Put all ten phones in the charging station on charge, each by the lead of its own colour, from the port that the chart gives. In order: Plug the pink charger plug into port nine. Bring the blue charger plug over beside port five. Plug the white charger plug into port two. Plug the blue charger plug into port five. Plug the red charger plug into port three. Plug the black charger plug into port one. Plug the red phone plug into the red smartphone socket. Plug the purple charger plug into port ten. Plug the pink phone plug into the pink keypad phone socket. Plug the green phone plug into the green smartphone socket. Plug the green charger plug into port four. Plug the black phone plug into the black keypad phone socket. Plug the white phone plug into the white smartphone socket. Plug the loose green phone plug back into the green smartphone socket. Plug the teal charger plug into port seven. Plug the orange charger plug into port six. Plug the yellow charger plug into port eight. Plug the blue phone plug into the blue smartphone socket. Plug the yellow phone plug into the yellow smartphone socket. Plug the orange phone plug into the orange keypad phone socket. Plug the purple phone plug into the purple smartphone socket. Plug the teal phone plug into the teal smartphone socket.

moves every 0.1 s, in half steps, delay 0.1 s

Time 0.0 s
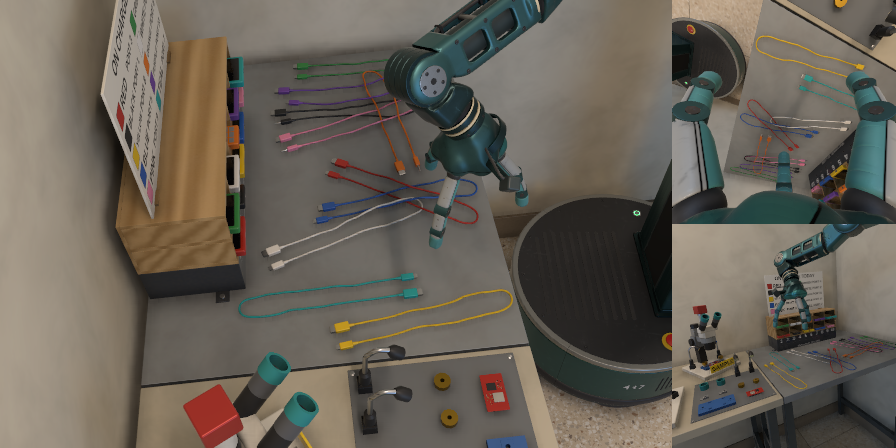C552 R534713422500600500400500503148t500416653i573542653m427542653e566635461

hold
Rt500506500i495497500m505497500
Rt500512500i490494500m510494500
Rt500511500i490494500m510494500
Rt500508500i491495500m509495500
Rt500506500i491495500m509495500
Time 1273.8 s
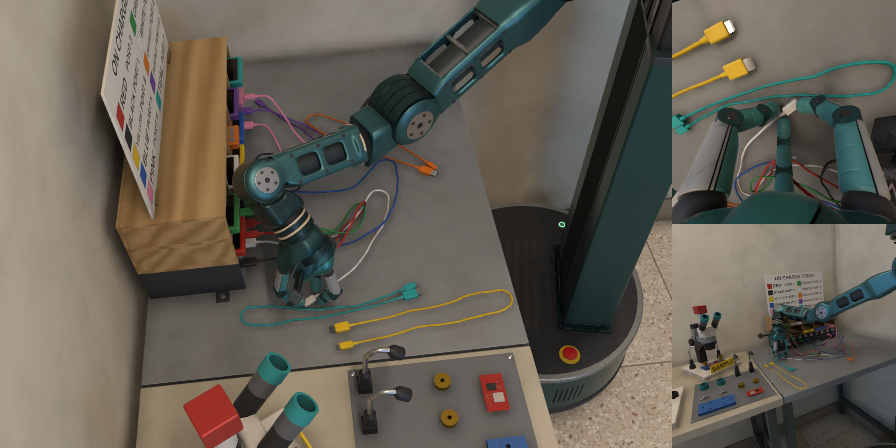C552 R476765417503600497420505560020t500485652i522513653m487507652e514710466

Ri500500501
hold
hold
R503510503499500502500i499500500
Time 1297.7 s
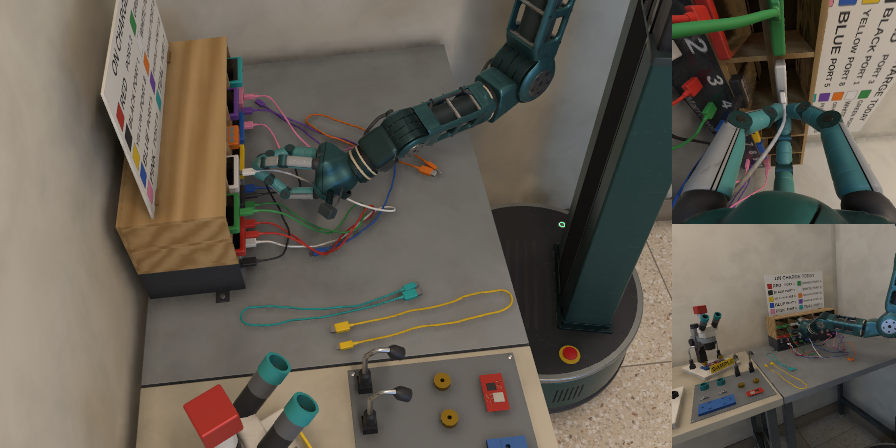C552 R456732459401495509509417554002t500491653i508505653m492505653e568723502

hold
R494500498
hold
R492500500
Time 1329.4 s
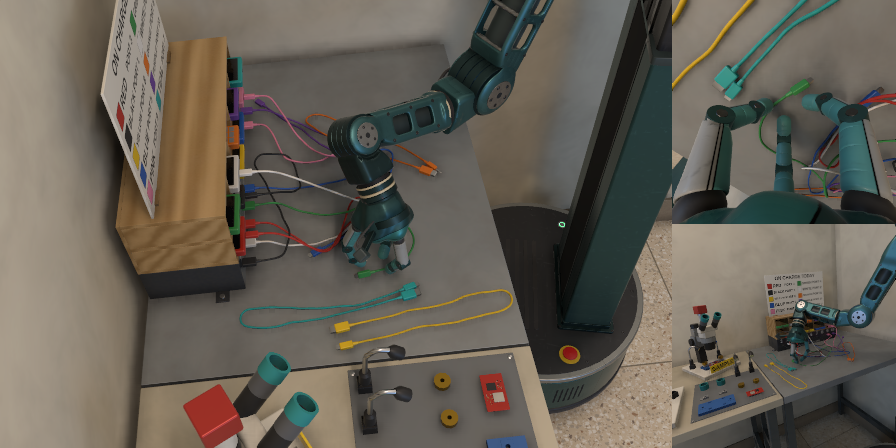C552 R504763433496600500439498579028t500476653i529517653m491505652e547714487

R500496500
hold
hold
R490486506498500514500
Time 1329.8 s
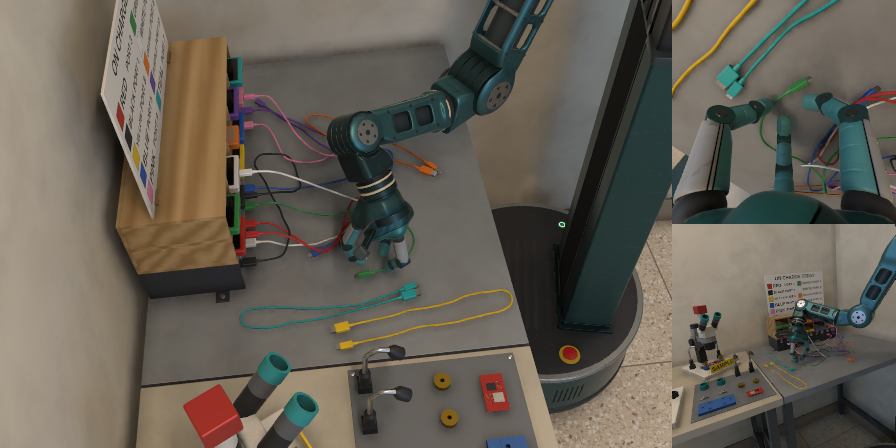C552 R504762433496600500439498579028t500476653i529517653m491505652e547714487

R482474512497500526500
R487480509496500520500
hold
hold
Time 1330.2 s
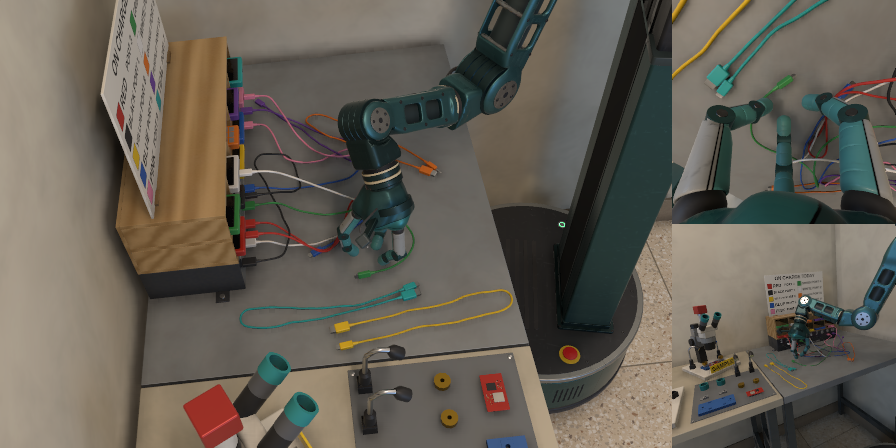C552 R501758435484599497439492579028t500476653i529517653m491505652e551716489

R500500500
hold
hold
hold
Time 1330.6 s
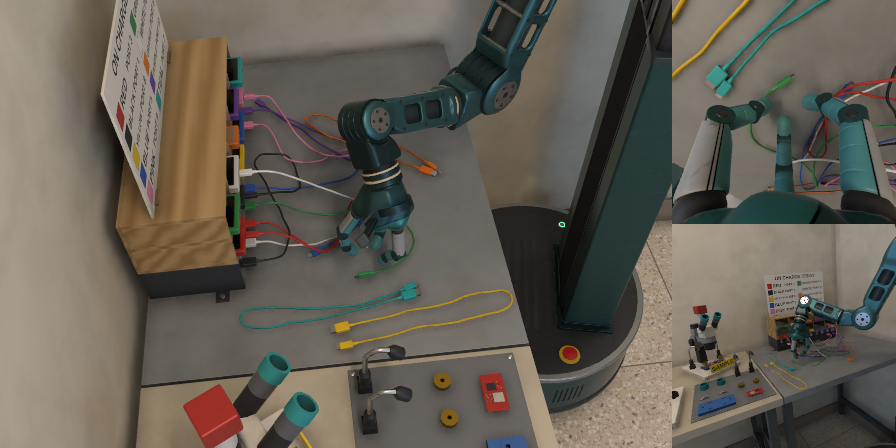C552 R501758435484599498439492579028t500476653i529517653m491505652e551716489

hold
hold
hold
hold
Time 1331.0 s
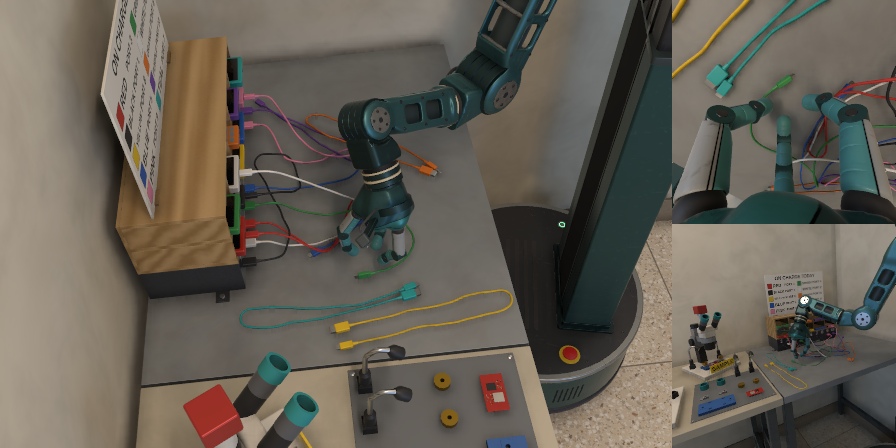C552 R501758435484599498439492579028t500476653i529517653m491505652e551716489

hold
hold
R500504492496502515500
R502508484491504531500
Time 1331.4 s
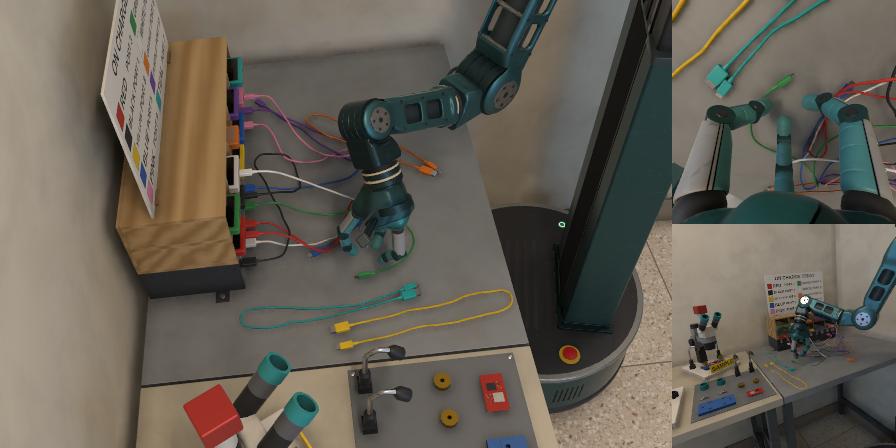C552 R501759434480598497440491580028t500476653i529517653m491505652e552717489

R508508486489504547500
R507506491489504555500
R507504496491500560500
R505504495493494560500
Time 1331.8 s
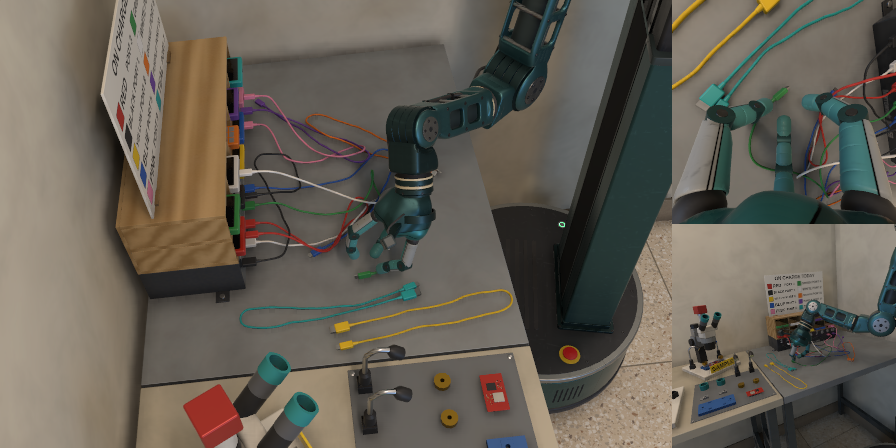C552 R501760432446584491448476582028t500476653i529517653m491505652e567722498

R503508488497492553500
R503510482499492539500
R502506486500494521500
hold
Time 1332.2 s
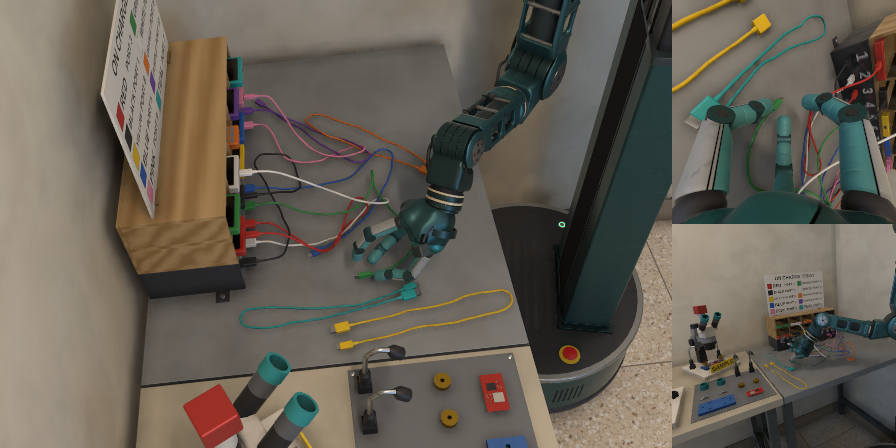C552 R501760429425564487453462580028t500476653i529517653m491505652e574723504

hold
R499500502500500500500
hold
Rt500508500m495503500
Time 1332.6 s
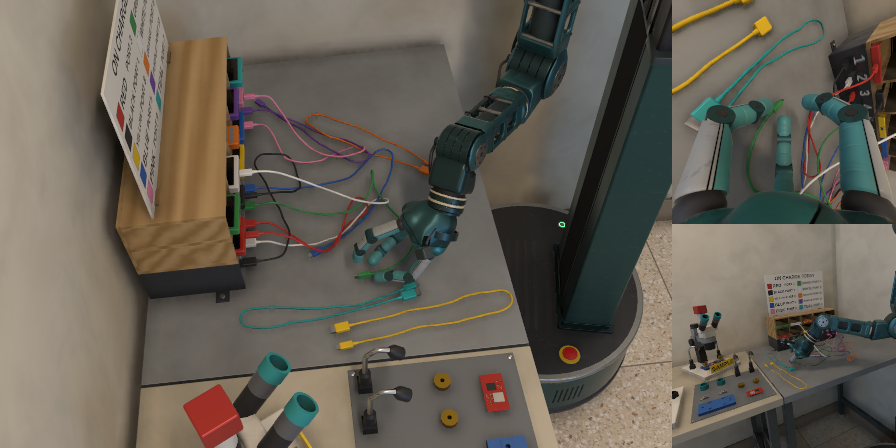C552 R501761429424564487453461579028t500476653i529517653m491505652e575723504

hold
Rm495503500
Rm496502501
hold
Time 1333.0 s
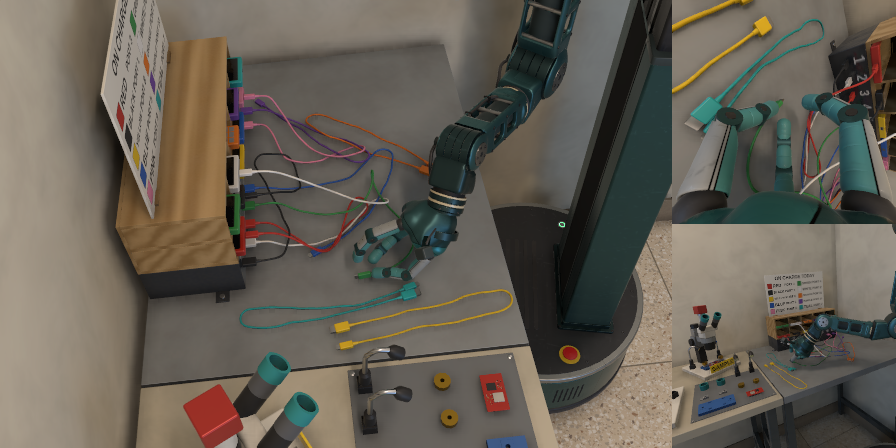C552 R501761429425564487453461579027t500484653i529517653m486508652e575723504

hold
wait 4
R493508496
R485516494500502500500
R485520496
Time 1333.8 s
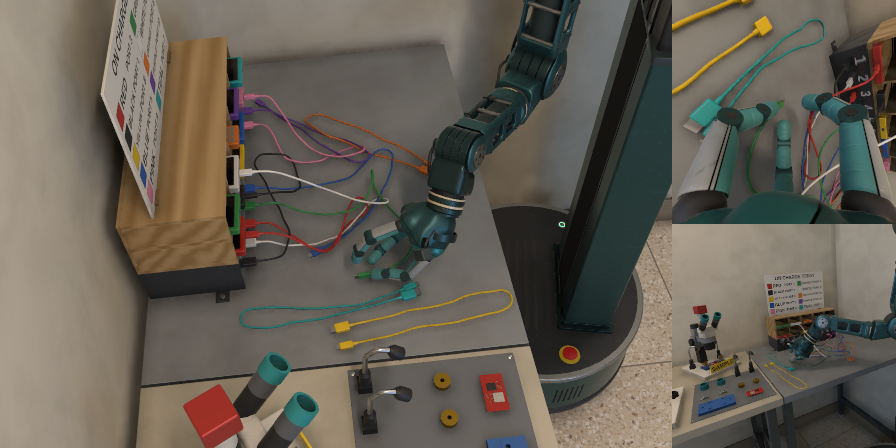C552 R500762428424564487454461580028t500484653i529517653m485509653e574723503

R490520499
R496514499
R500508500
R500504500
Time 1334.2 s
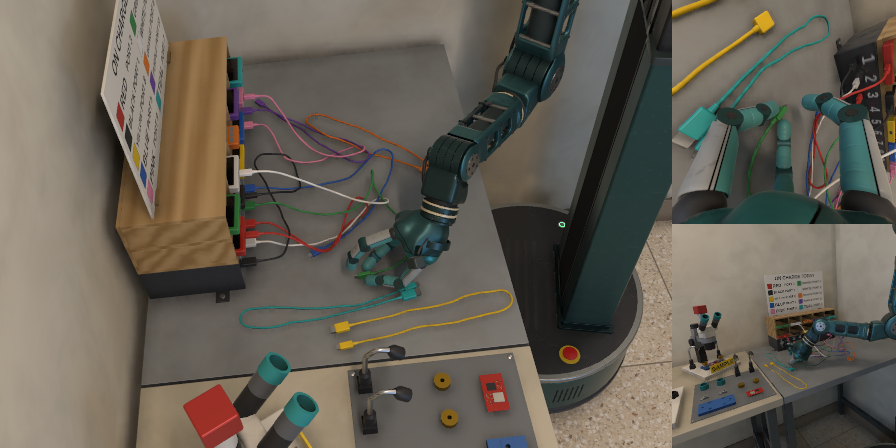C552 R498765428424564487454461580028t500484653i529517653m485509653e573723502

hold
Rt500499500
Rt500499499m500500499
Rt500498499m499500499
hold
Rt500498501m498501500
Rt500498502m498501501
Rt500500502m498501502
Rt500506501m505497501
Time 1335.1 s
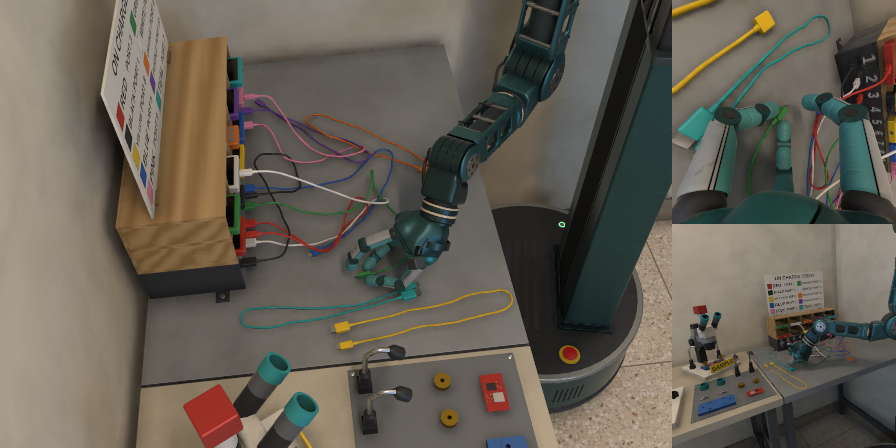C552 R498765428424564487454462580028t500484652i529517653m484509652e573723502

R500502500
Rt500507500
Rm505497500
Rt500504499
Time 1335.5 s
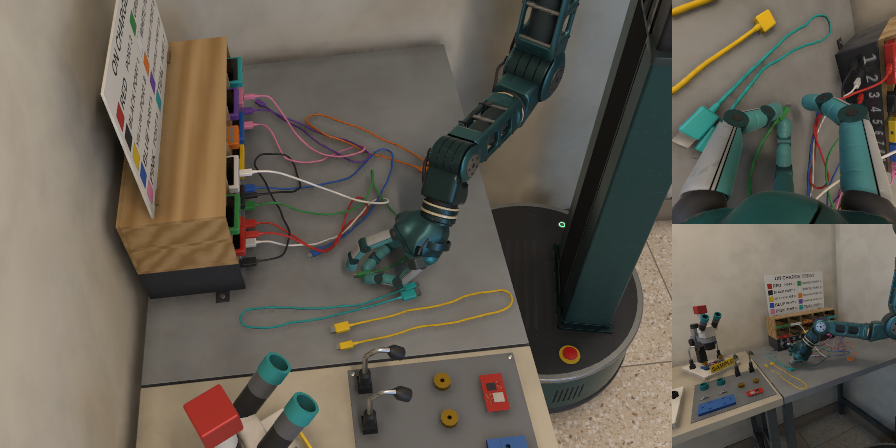C552 R498766428424564487454461580021t500490653i529517653m488507653e573723502

Rt500503498m505497500
Rt500503496m505497499
Rt500502496m507496498
Rt500503496m509495496
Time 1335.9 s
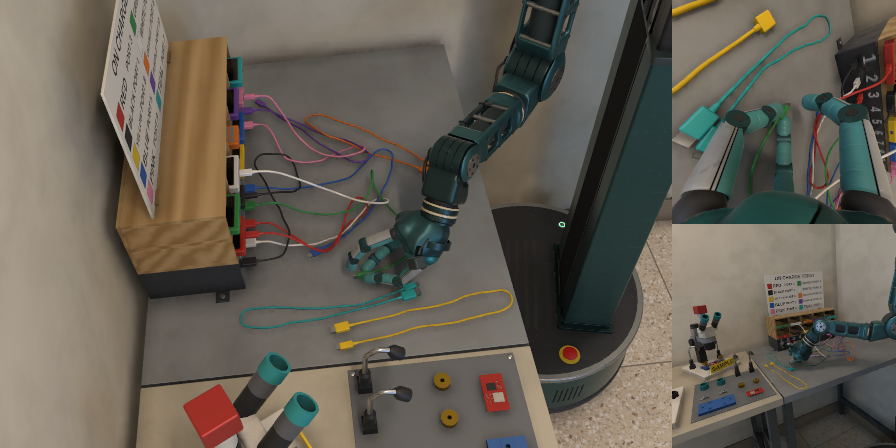C552 R498765428424564487454461580021t500489652i529517653m490506655e573723502

Rm510494494
Rt500505498m509495495
hold
hold
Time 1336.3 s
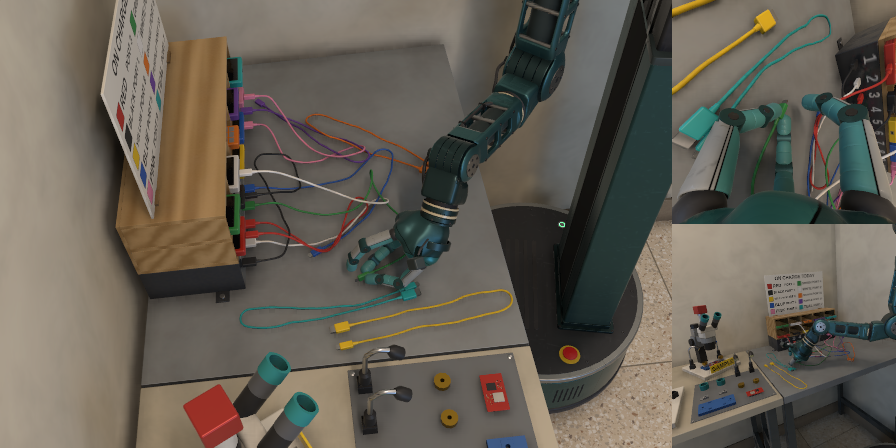C552 R498766428424564487454461580020t500488652i529517653m492505654e573723502

R500494500
R500486500
R500472500
R500464500
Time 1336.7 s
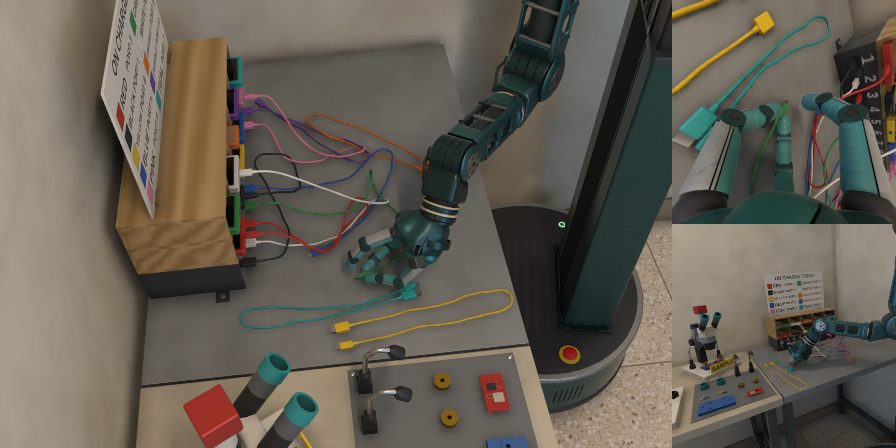C552 R498764428424564487454462580020t500488652i529517653m492505654e573723502

R500474500
R500490500
hold
hold
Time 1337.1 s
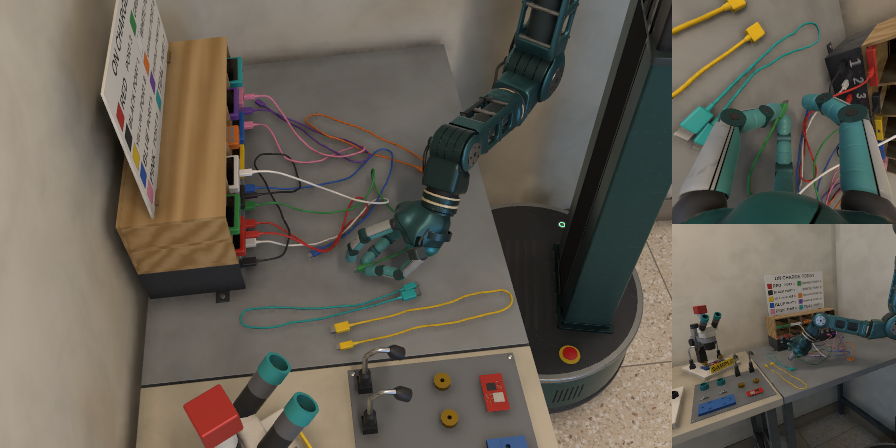C552 R498759428424564487454461580020t500488652i529517653m492505654e573723502

hold
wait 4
R500470500495498505500
R499438502491498510500
R493416504486496519500
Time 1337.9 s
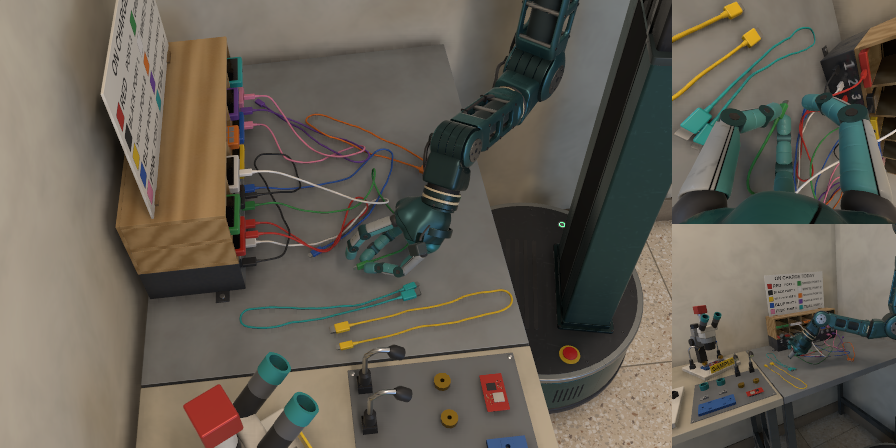C552 R498751428422560483455463581020t500488652i529517653m492505654e574723503

R481408507482496526500
R461412512483498531500
R439424518489502530500
R419442521496506530500
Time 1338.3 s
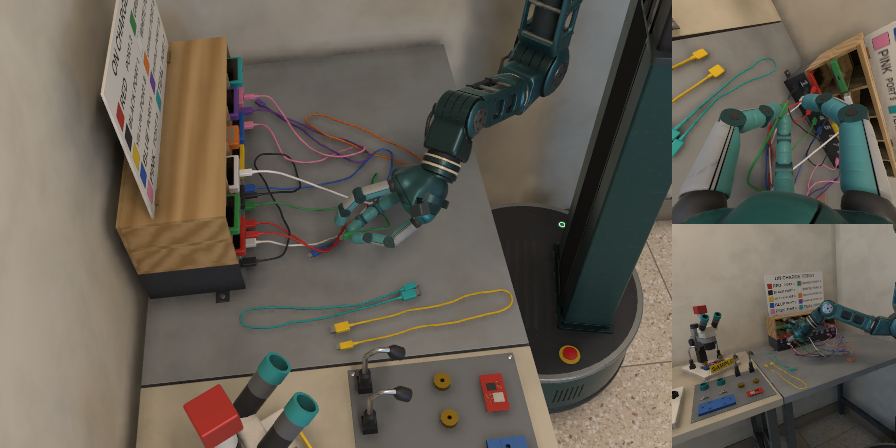C552 R488732431411540478462462584020t500488652i529517653m492505654e575724506

R407456521499510527500
R402470524504510524500
R400476524505510520500
R405484521506510516500
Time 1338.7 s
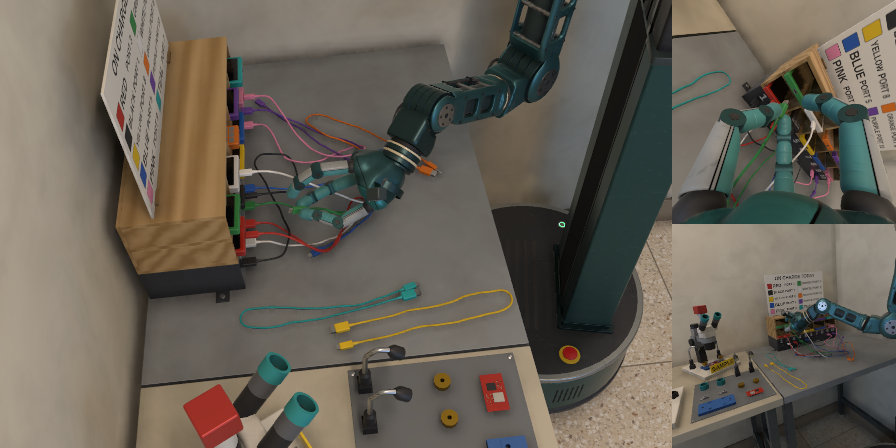C552 R469726435405526484473456586020t500488652i529517653m492505654e568723501

R412488517507510512500
R429494509506508508500
R445496503
R471498500
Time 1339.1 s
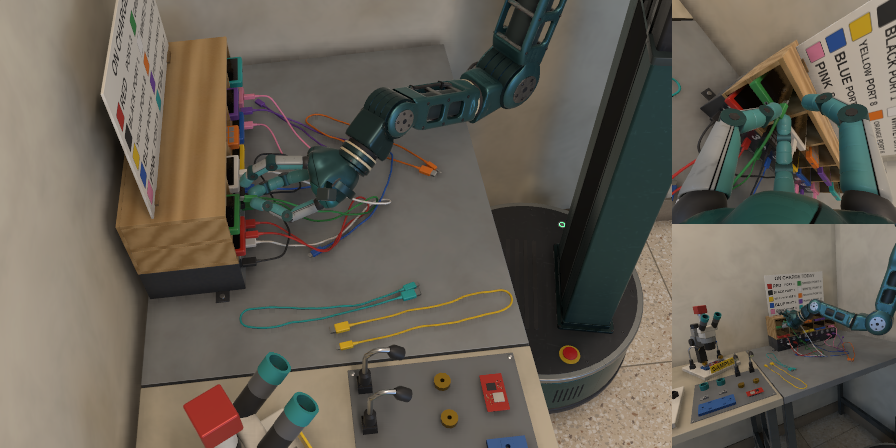C552 R453724438403521490481451585020t500488652i529517653m492505654e559720496

hold
hold
hold
hold
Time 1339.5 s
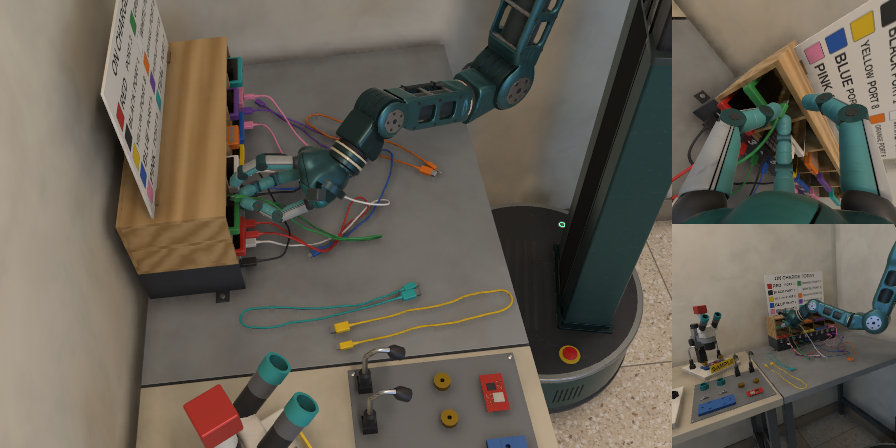C552 R453724438403521490481451585020t500488652i529517653m492505654e558720495

hold
hold
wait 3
R490500499502502501500
R482498499
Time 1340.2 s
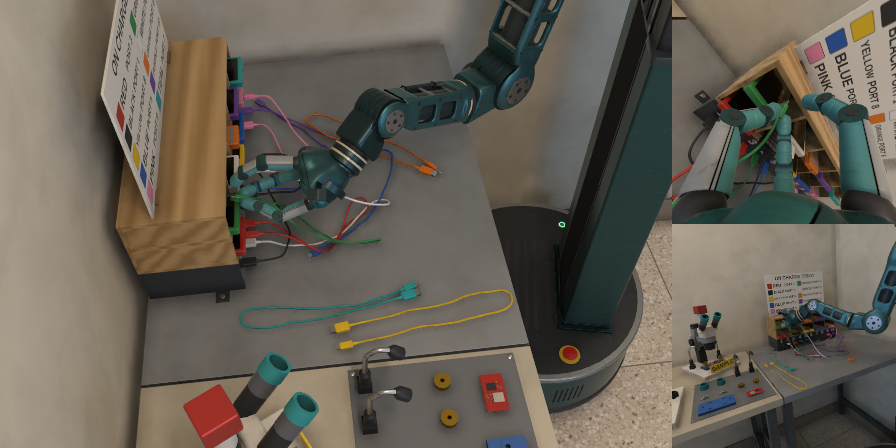C552 R452724438403521490481451585020t500488652i529517653m492505654e557720495

R486492498
R496488499
R502488501
R504490501
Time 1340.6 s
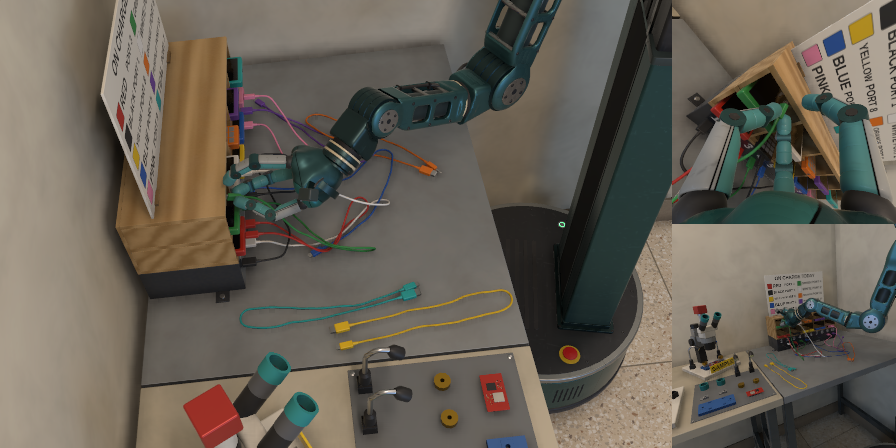C552 R450723437403521491482451585020t500488652i529517653m492505654e556719494

R504492501
R502492501
R502492501
R502492501
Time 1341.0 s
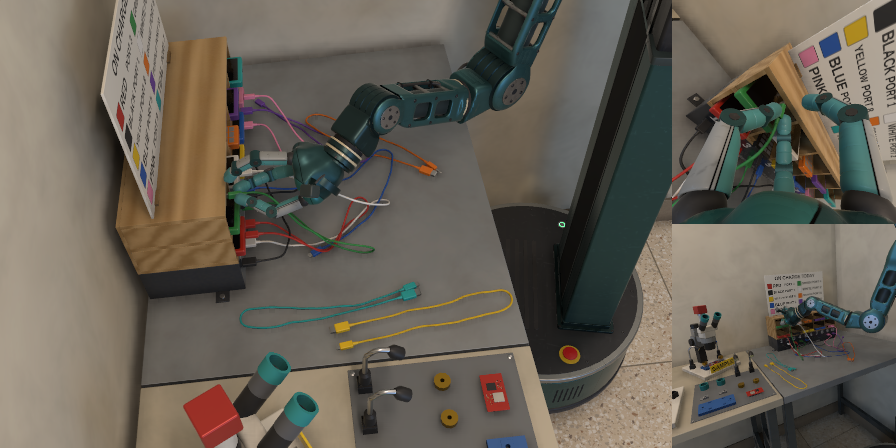C552 R451721437403521491481451585020t500488652i529517653m492505654e556719494

R502492501
hold
hold
hold
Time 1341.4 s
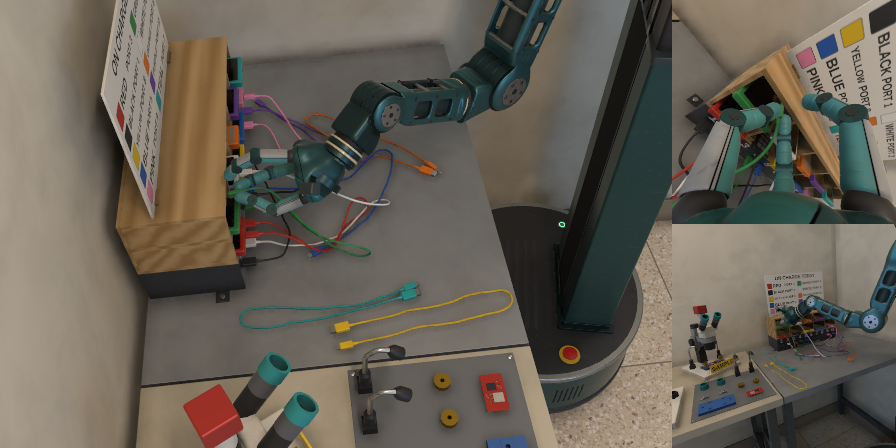C552 R451720437403521491481451585020t500488652i529517653m492505654e556719494

hold
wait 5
Rt500504501i493496500m502499498
Rt500507500
Rt500507500i493496499
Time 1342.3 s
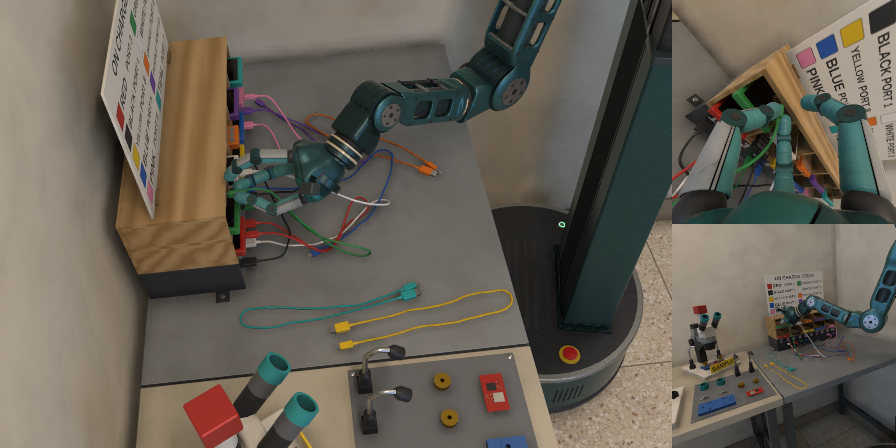C552 R451720437403521491482451585017t500488654i524514654m490506654e556719494

Rt500508498i495497499m505497497
Rt500508496m508495495
Rt500506495m510494495
hold
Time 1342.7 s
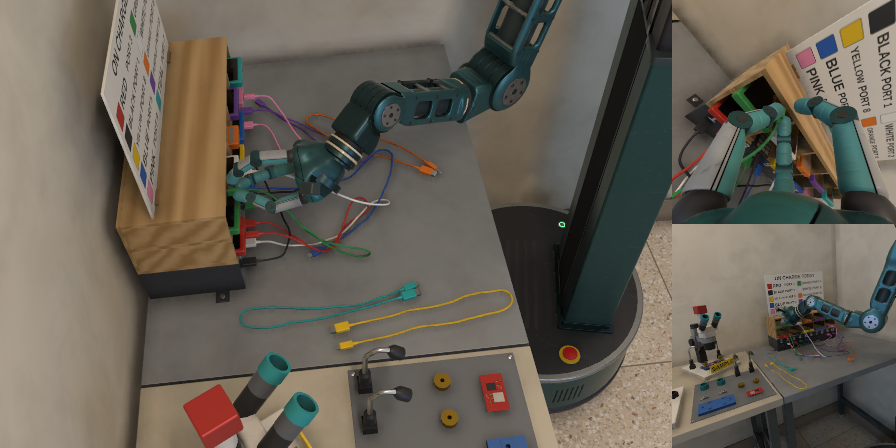C552 R451720437403521491482451585013t500490653i519511653m489506654e556719494

hold
hold
R515500500
R529502502
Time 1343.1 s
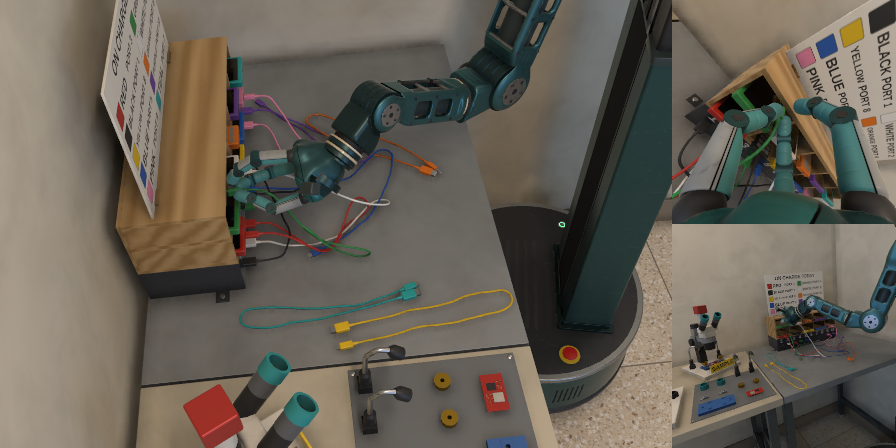C552 R452720438403521491482451585013t500490653i519511653m490506654e556719494

R536502504
R534502503504500501500
R525506501519500505500
R514510496539502509500
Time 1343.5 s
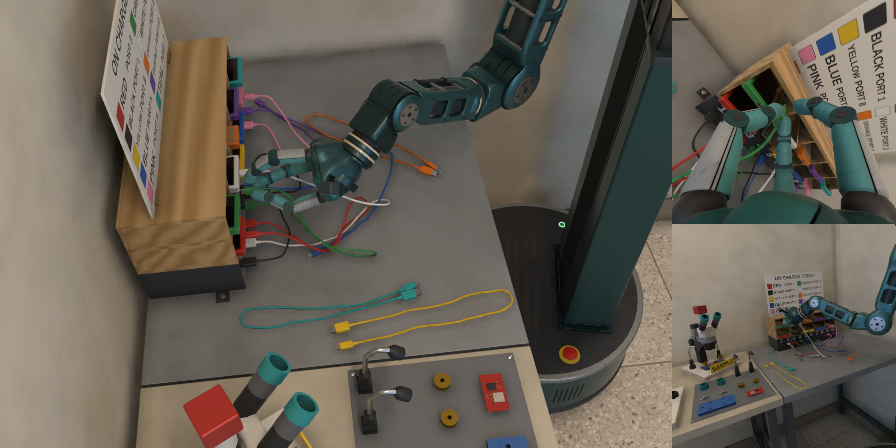C552 R459721438402520492482446582013t500490653i519511653m490506654e561721496

R508514494557502512500
R508516492568502515500
R510518493577504515500
R510518493579504516500
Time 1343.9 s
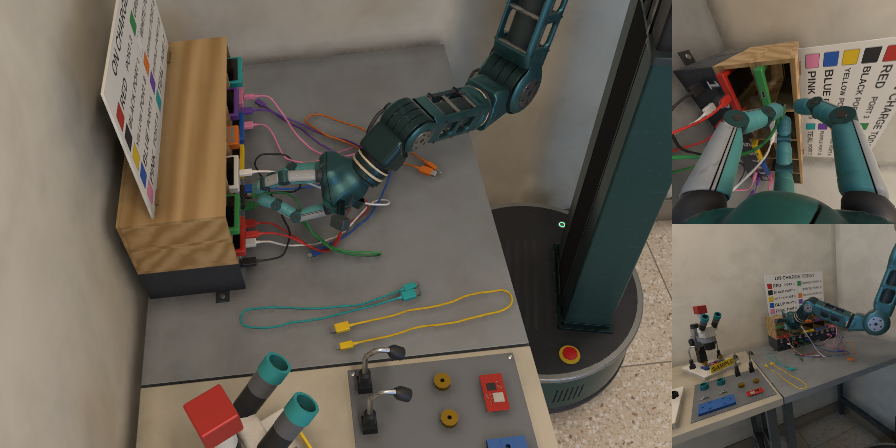C552 R460724437401511501491413548013t500490653i519511653m490506654e560720491

R510516493581504517500
R510518493580504518500
R510518493576504517500
R510516494573504514500
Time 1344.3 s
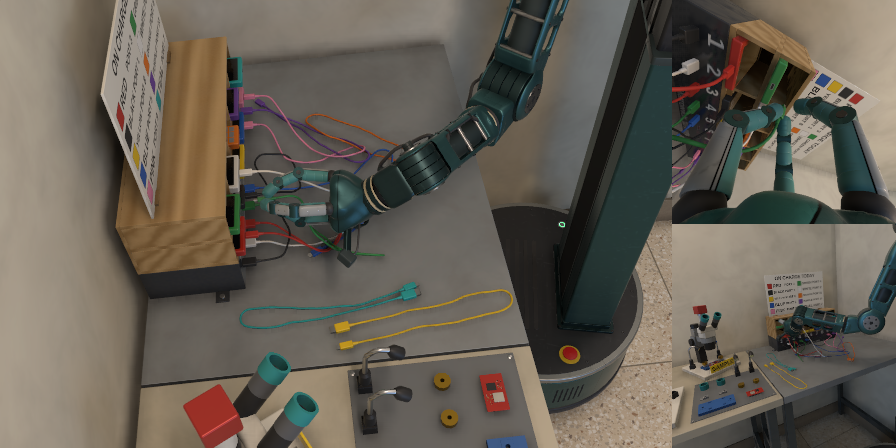C552 R463728436400495505504400492013t500490653i519511653m490506654e560718484

R509512496563502514500
R505512497551502510500
R492516498529502506500
R480518498
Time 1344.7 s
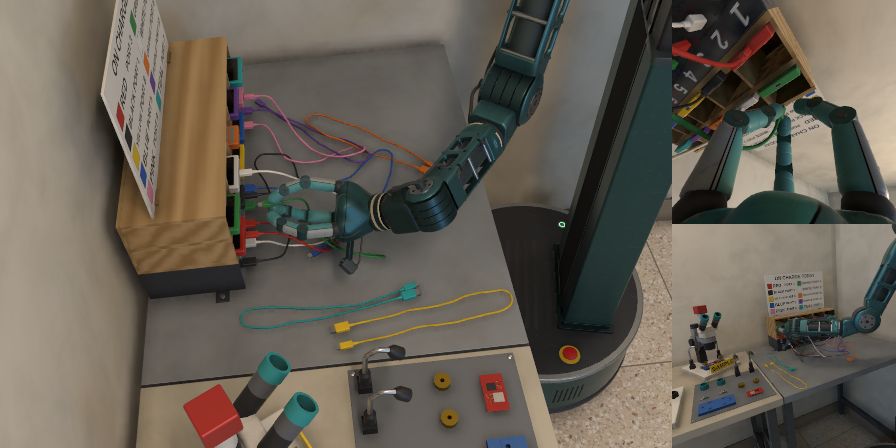C552 R463730435401486503511411456013t500490653i519511653m490506654e559716480

R478516498
R484510500
R492504500
hold
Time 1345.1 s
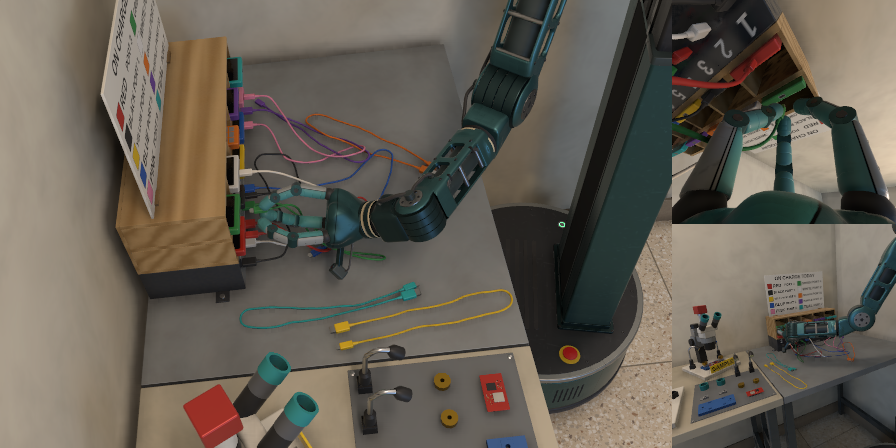C552 R460733434401486503511411456013t500490653i519511653m490506654e556714478

hold
hold
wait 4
R495498496504506493500
R489498495510512488500
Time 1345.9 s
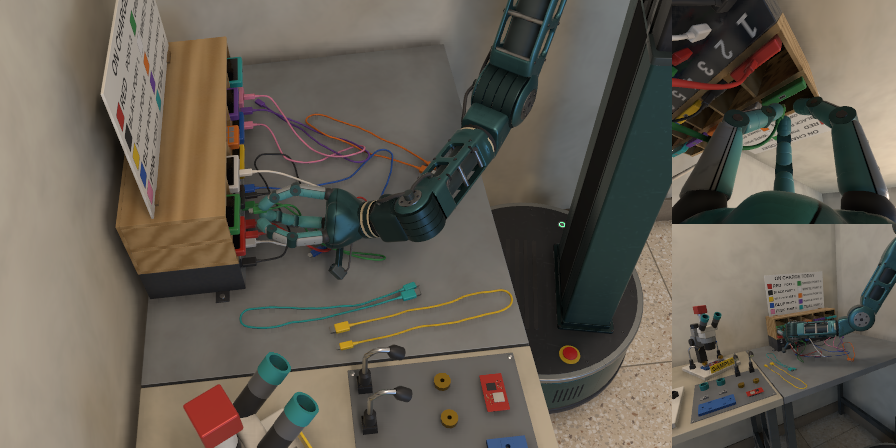C552 R460733434401486504511411456013t500490653i519511653m490506654e555714477

R486496492510514486500
R487498494510514486500
R493498496507510491500
hold
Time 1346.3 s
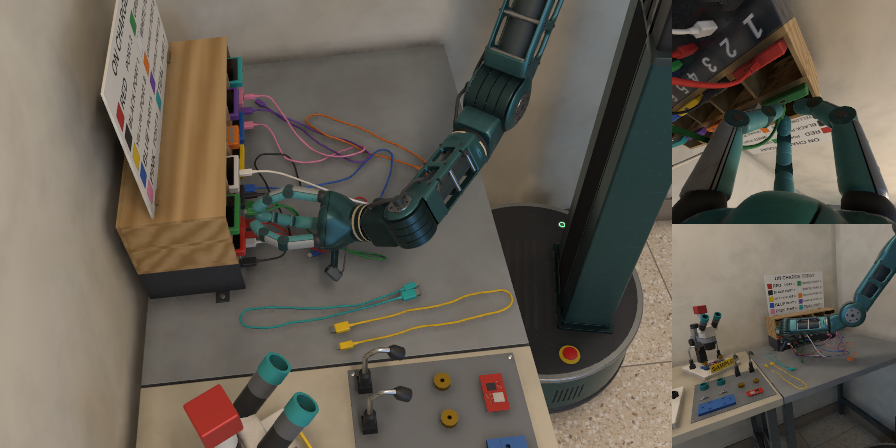C552 R457732433401495513498414449013t500490653i519511653m490506654e551708470

hold
hold
hold
hold
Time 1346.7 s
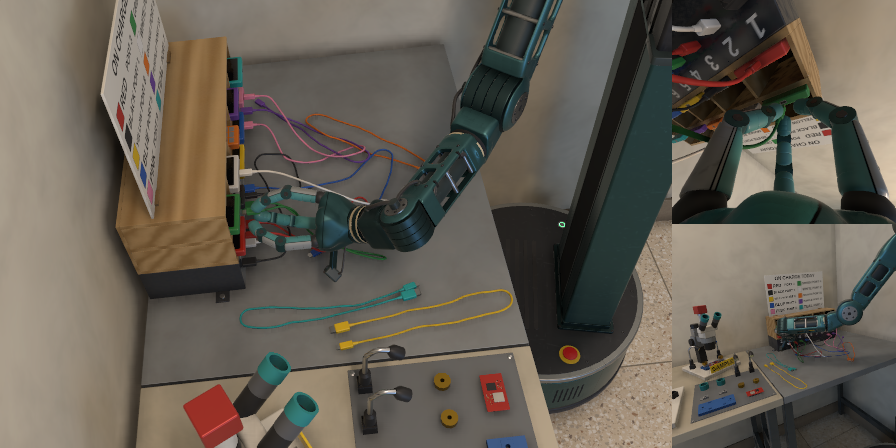C552 R457732433401496514497414449013t500490653i519511653m490506654e551708470

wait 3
R500502500501500498500
R498502499502500499500
R496502501
R494500500
R494500498
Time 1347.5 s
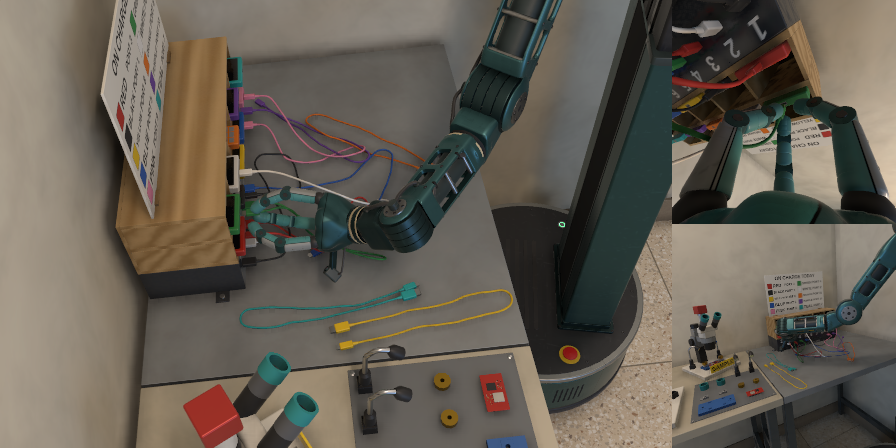C552 R456733433401496513496415448013t500490653i519511653m490506654e550708469

R496502499
hold
R498500501
R496498501
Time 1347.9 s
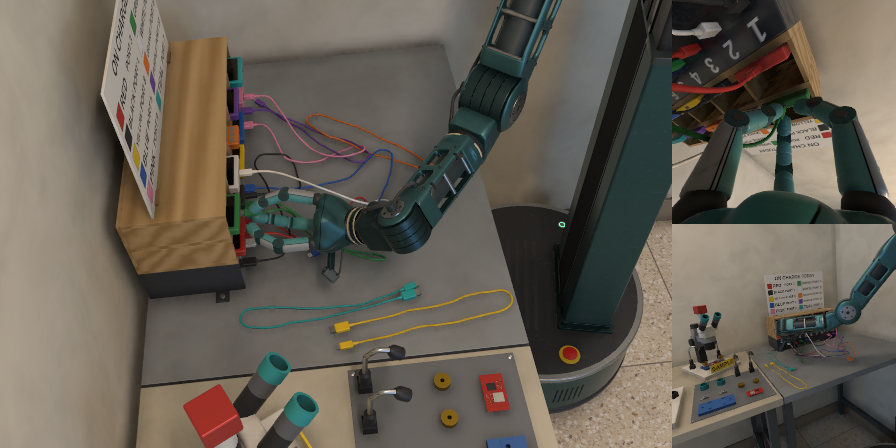C552 R456733433401496513496415448013t500490653i519511653m490506654e550707469

R496496501
hold
R496498499
R496502499
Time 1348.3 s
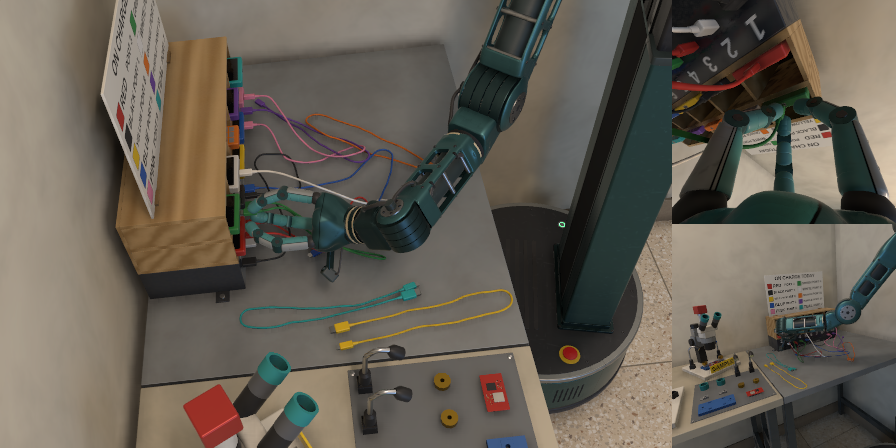C552 R456732433401496514496415448012t500490653i519511653m490506654e549707469

hold
R496500501
hold
R496500501
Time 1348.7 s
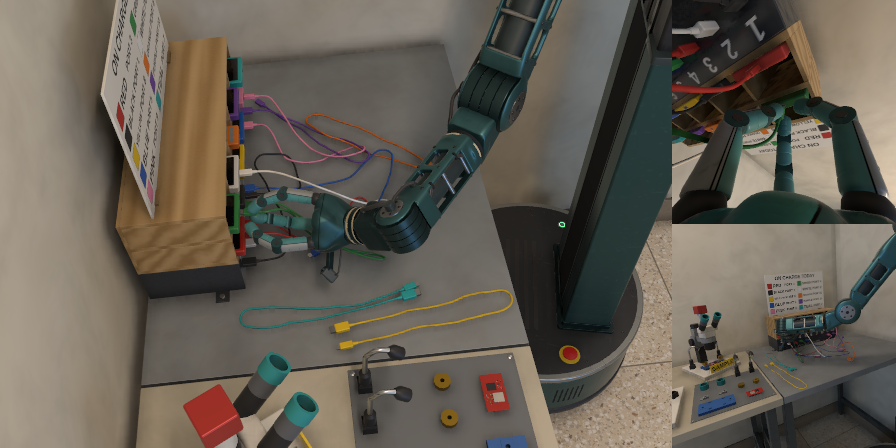C552 R455733433401496514496415448012t500490653i519511653m490506654e549707469

hold
hold
hold
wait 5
R497500503
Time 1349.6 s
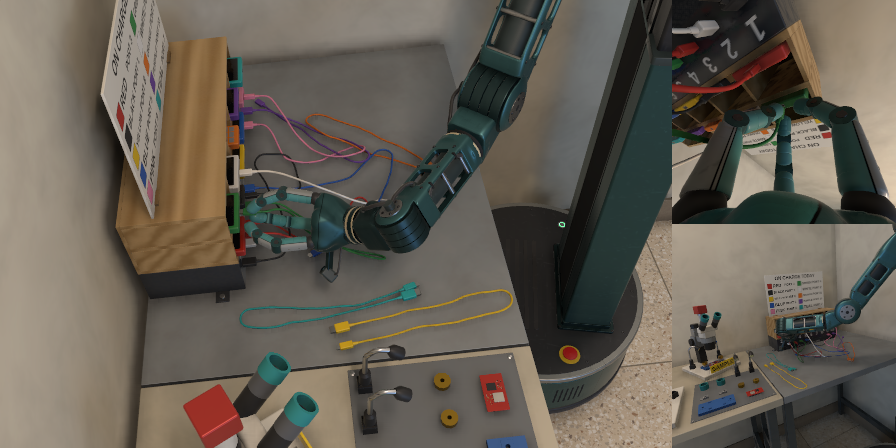C552 R455733433401496514496415448012t500490653i519511653m490506654e549707469

hold
R496500505
hold
R496500501
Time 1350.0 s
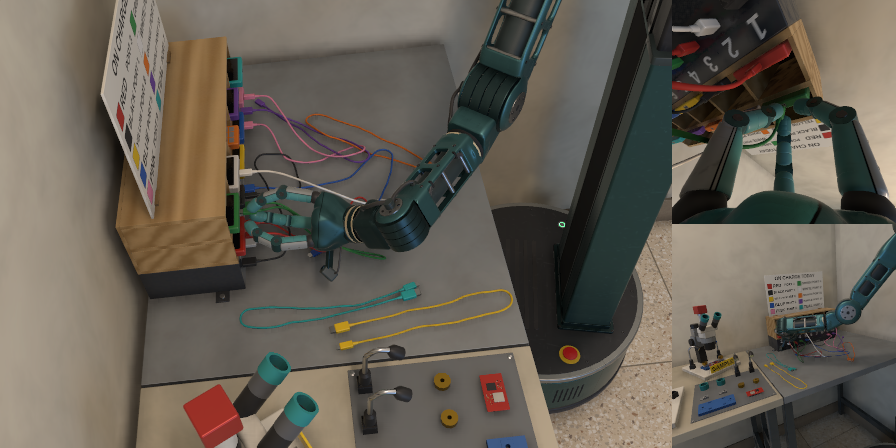C552 R455733434401496514496415448012t500490653i519511653m490506654e549708469

R494500500
hold
R494500500
R492500500t500499500m505497498
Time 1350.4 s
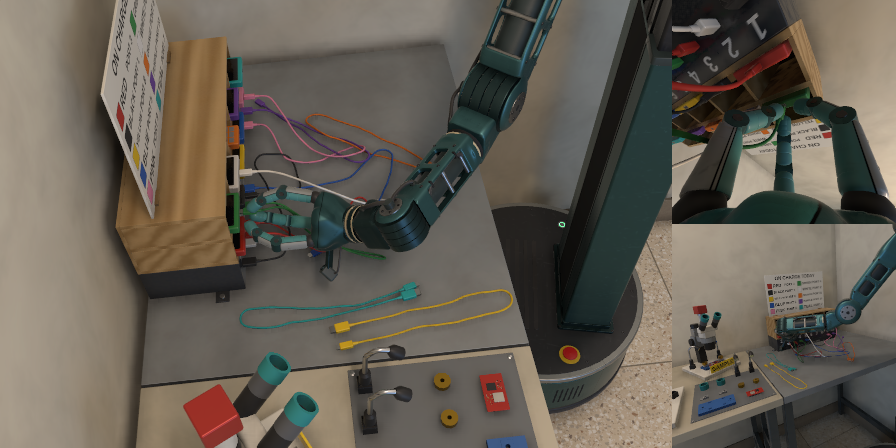C552 R455733434401496514496415448012t500490652i519511653m490506654e549707469

Rm507496497
Rt500501500m509495496
Rt500504499m509495495
Rt500507498m509495495
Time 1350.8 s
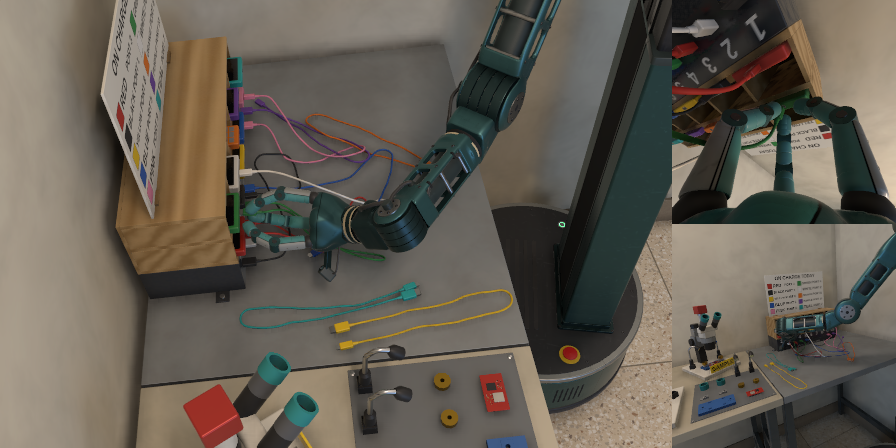C552 R455733433401496514496415448013t500486654i519511653m493504653e549707469

Rt500510497m509495495
hold
hold
Rt500504497m500500499
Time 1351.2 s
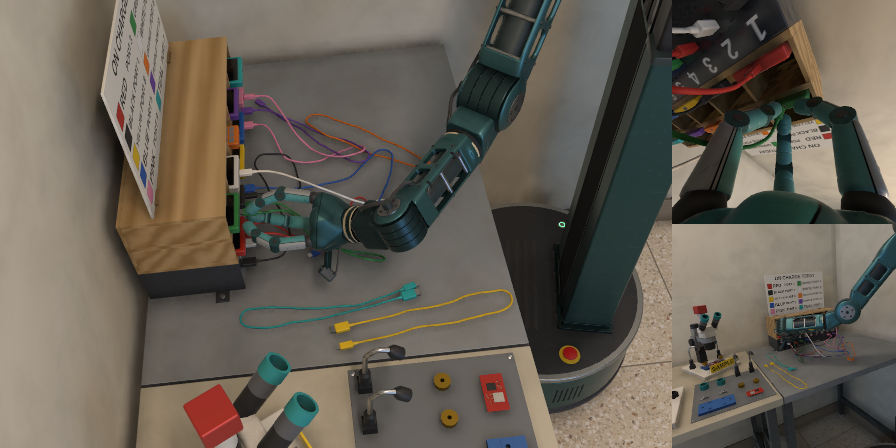C552 R455733434401496514496415448012t500488654i519511653m493504653e549707469

Rt500505496
Rt500505496m501499499
R499500502t500508494m504498499
R504500501t500509494m506496498
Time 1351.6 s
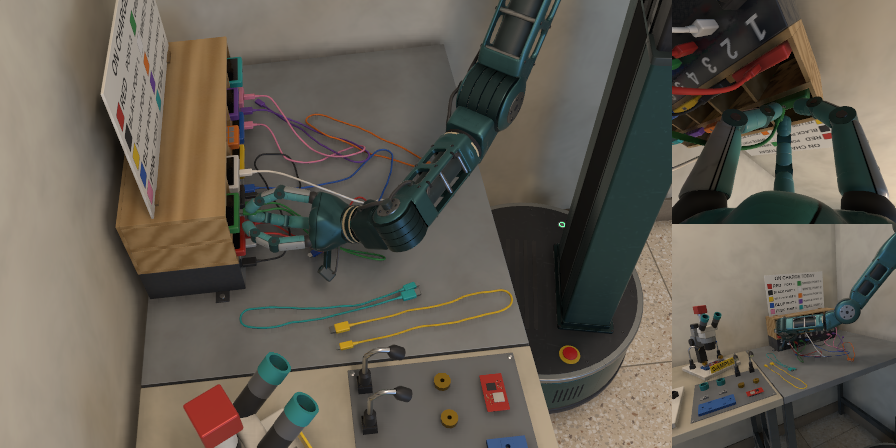C552 R454733434401496514496415448013t500489652i519511653m490506653e549707469

R508500502t500509495m509495497
R510500501t500509497m512493495
R508502500t500508499m514492493
R504500499t500508501m516491491
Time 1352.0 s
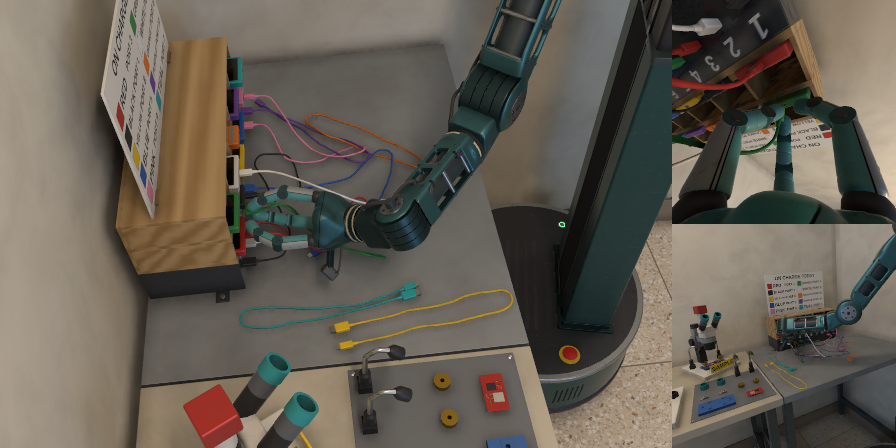C552 R456733434401496514496415448012t500490652i519511653m490506655e550708470

hold
hold
hold
Rt500503495m505497496
